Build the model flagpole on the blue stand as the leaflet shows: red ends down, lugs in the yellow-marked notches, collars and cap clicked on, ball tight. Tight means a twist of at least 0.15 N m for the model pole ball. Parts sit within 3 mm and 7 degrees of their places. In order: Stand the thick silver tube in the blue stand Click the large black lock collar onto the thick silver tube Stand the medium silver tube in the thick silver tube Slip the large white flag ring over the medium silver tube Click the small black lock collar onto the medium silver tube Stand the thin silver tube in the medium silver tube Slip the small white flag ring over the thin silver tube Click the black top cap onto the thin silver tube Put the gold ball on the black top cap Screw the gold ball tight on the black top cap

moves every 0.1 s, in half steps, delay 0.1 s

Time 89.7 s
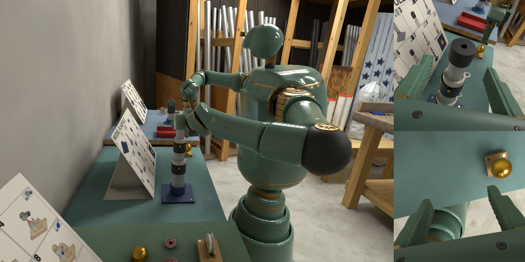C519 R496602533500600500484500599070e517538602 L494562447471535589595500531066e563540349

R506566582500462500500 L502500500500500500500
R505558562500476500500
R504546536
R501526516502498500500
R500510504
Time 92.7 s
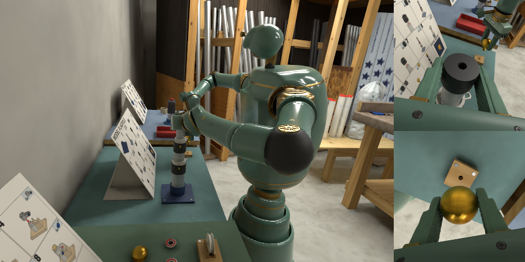C519 R497615552499600500422499563043e531541613 L490567460471534589595500531039e549543354

R496386454500416498500
R497396438500412498500e455440466
R495404424500408500500e442438447
R494416412500408500500e435438433 Le498494502
R493428400500408498500
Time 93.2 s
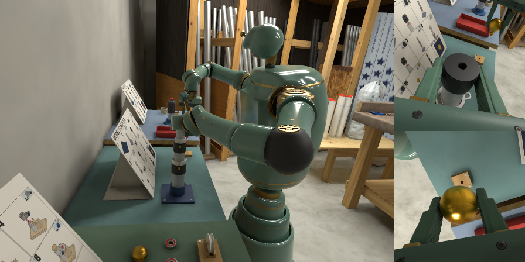C519 R496588537499600500401499489043e522527607 L490567460471534589595500531039e549543354

R493434396500410498500
R495438396498412500500
R493438394498410500500
R493438394498410500500
R493438396498412500500
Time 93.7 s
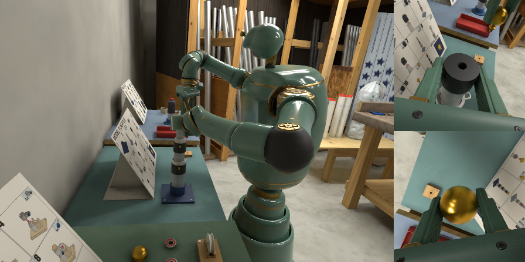C519 R494570509500600500442500419043e507512583 L490567460471534589595500531039e549542354

R493438396498412500500
R493438396500412500500
R493436394500410500500
R493438392498412500500
R495442394498416500500
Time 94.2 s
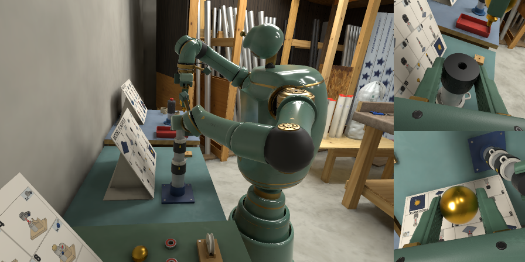C519 R492553481500600501521501402043e503500555 L490567460471534589595500531039e549542354

R495456400498432502500
R492474404498452502500
R493500430498472502500e517496427
R496522464e508502466
R498522490498498502500e496508490
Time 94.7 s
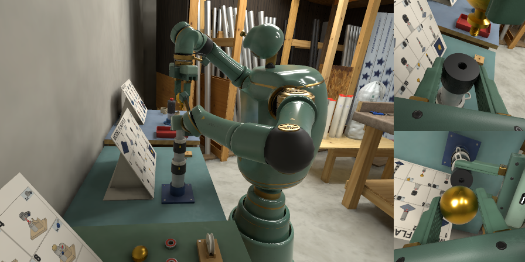C519 R491547457500600500563500423043e507495529 L490567460471534589595500531039e549542354

R498512500
hold
hold
R502502500
R504514502
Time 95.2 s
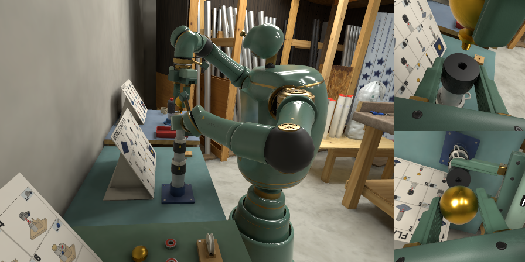C519 R491549457499600500563500423043e507496528 L490567460471534589595500531039e549542354

R504524504
R502526504
R502524502
R502518502
R502514502
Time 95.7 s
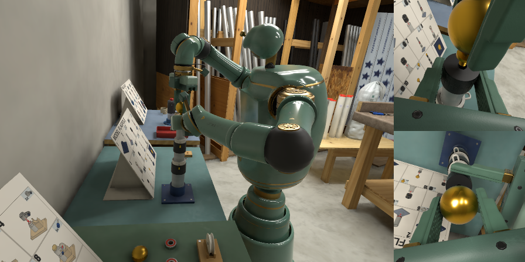C519 R491555457499600500563500423043e505499529 L490567460471534589595500531039e549542354

R500512500
R500512500
hold
hold
R500504500 L500498500
hold
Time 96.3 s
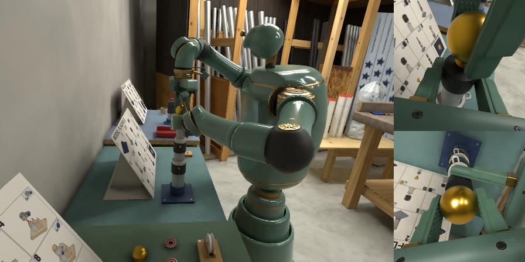C519 R491558457500600499563500423043e504500529 L490567460471534589595500531039e549542354

R500504500500506500500
R500504500500546500500
R500504500500590500500
R500504500500610500500
R502504500500616500500
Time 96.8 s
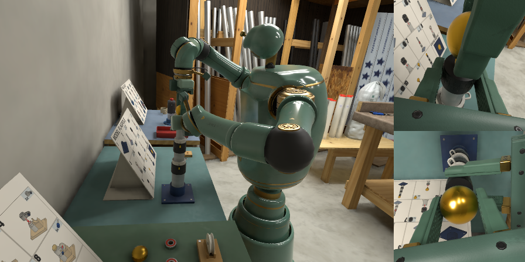C519 R491558457500600500525500403043e504500529 L490567460471534589595500531039e549542354

R502504500500616500500
R502504500500614500500
R502504500500616500500
R502504500500616500500
R502504500500616502500
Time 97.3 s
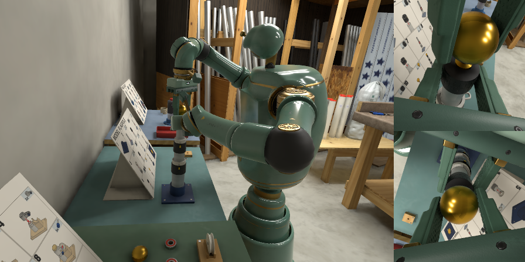C519 R491558458500600500427500431043e504500529 L490567460471534589595500531039e549542354

R502504500500614502500
R502504500500616500500
R502504500500616500500
R500504498500618500500
R502504498500616502500
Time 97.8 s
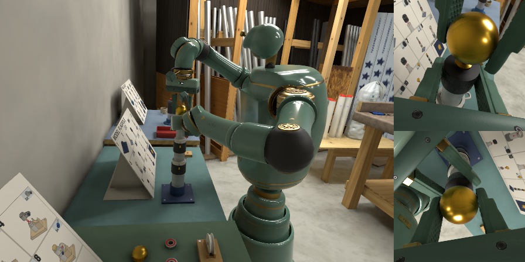C519 R491558458500600500405500530043e504500529 L490567460471534589595500531039e549542354

R502504498500616502500
R500504500500616500500
R500504500500618500500e494512502
R500504500500616500500
R500504498500616500500
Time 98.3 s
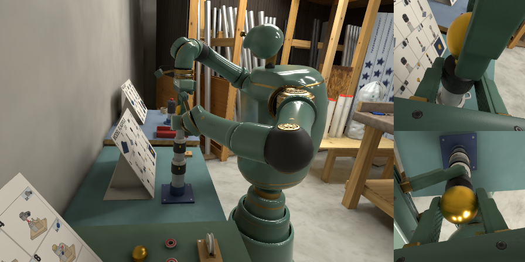C519 R492558457500600500480500598043e503501529 L490567460471535589595500531039e549542354

R500504498500616500500
R500504500500616500500
R500504500500614500500
R500504500500614500500
R500504500502616500500
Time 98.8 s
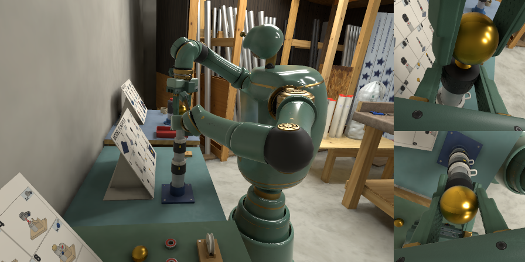C519 R492558457500600499576500565043e503503529 L490567460471535589595500531039e549542354

R500504500502616500500
R500504500500610500500
R500504500500582500500
R500504500500550500500
R500504500500534500500
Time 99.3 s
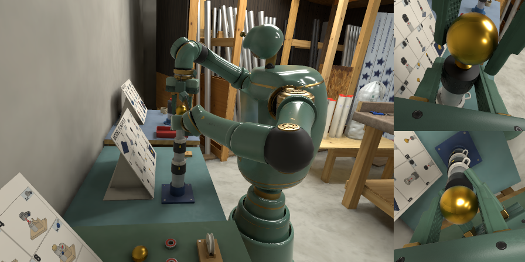C519 R491558457500600500598500481043e502503529 L490567460471535589595500531039e549542354

R500504500500530500500
R500504500500530500500
R500504500500532500500
R502504500502528500500e480546497
R502504500502534502500e460608492 Le500498502
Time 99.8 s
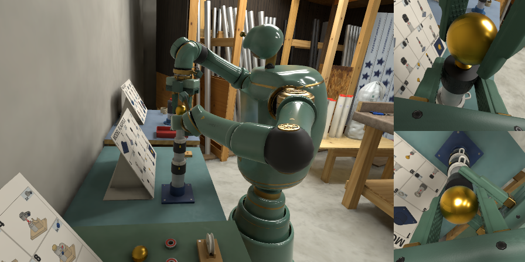C519 R491558457500600500590500457043e502504529 L490567460471535589595500531039e549542354

R500504500500550500500
R500504500498562498500
R502504500496564498500
R502504498496546498500
R502506498498520498500
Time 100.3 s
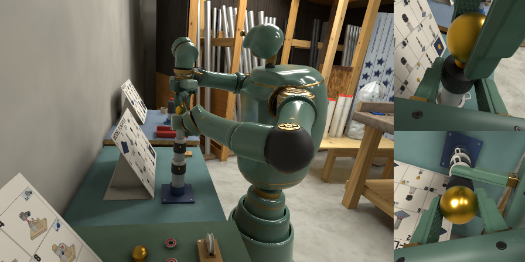C519 R491558458499600500559501419043e496530524 L490567460471535589595500531039e549542354

hold
hold
R502506498498500498514
R502506498498500498511
hold
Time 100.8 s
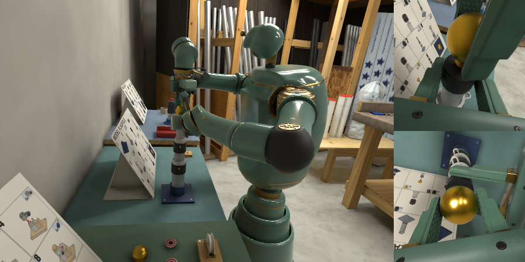C519 R491558457499600500555500417056e496533523 L490567460471534589595500531039e549542354

hold
R502498500500498500500
R502496502500466500500
R500494502500420500500e497462516
R500496502500392500500
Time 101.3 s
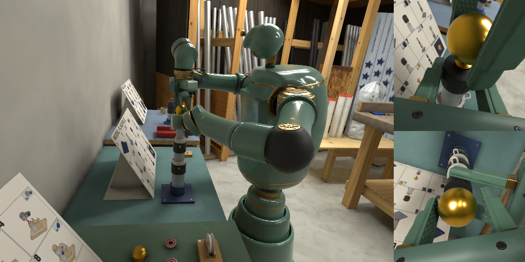C519 R491558457500600500570500428054e496533523 L490567460471534589595500531039e549542354

R502498500500386500500
R502498500500386498500
R502498500500386498500
R500498500500384500500
R500498502500386500500
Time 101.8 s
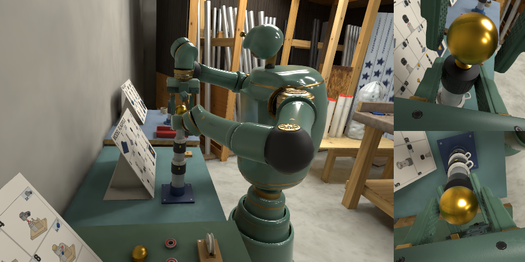C519 R491558457500600500596500527054e496523527 L490567460471534589595500531039e549542353

R500498502500386500500
R500500500500384498500
R500500500500384498500
R502498500498384500500
R500498500498384500500
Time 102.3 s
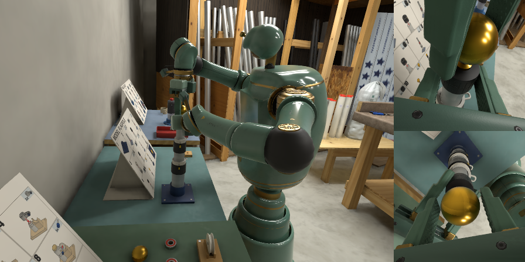C519 R491558457501600500523500597054e498517528 L490567460471534589595500531039e549542353

R500498500500384500500
R500498500500386500500e504486502
R502500500500384500500
R500500502500384500500
R500498502500386500500
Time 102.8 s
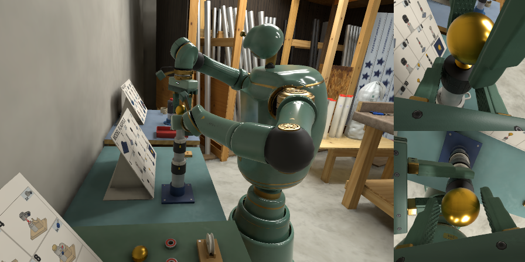C519 R491558457500600500425500566054e499512529 L490567460471534589595500531039e549542354

R500498500500384498500
R500498500500384498500e502496502
R502500500500384500500
R502500500500384500500
R500498500500386500500
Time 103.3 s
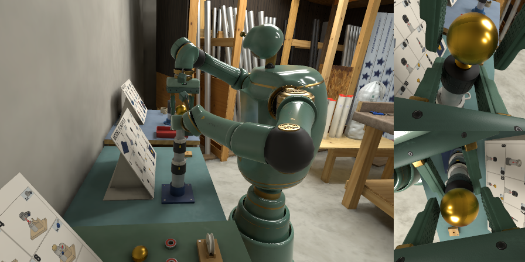C519 R491558457499600500406500466054e500509529 L490567460471534589595500531039e549542354

R500498500500384498500
R500500500500384498500
R500500500500386500500
R500498500500384500500
R502498500500382498500
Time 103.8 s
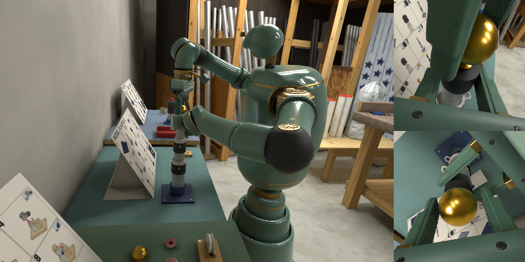C519 R491558457499600500485500401054e501506529 L490567460471534589595500531039e549542354

R502500500500384500500
R500500502500386500500
R500498502500418500500
R502498500500464500500
hold
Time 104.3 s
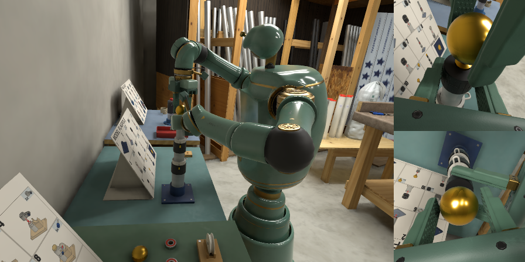C519 R491558457500600499569500427054e502504529 L490567460471534589595500531039e549542354

hold
R500500500500502500492
hold
R500500500500500500492
hold
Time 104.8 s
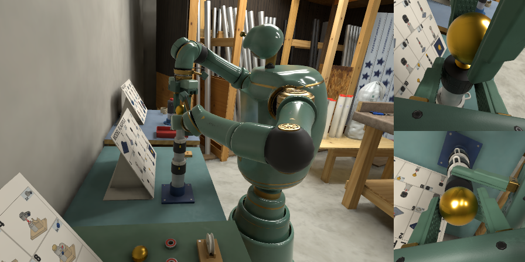C519 R491558457500600499569500428043e502504529 L490567460471534589595500531039e549542354

R502498500500502500500
R502500500500534500500e496508500
R500500500500580500492
R500500500500606500500
R500500500500614500500
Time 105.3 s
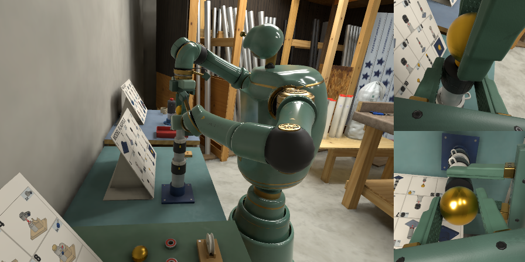C519 R491558457500600500537500407043e502505529 L490567460471534589595500531039e549542353

R500500500500618500500
R500500500500618500500
R500500502500614502500e494512500
R500500500500614502500
R500500500500614500500
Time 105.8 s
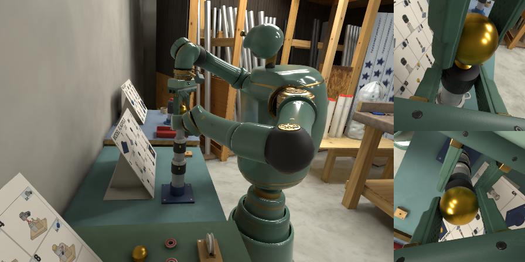C519 R491558457500600500444500417043e501506529 L490567460471534589595500531039e549542354

R500500500500616500500
R500500500500616502500
R500500500500616502500e494516502
R500500500500616502500
R500500500500618502500
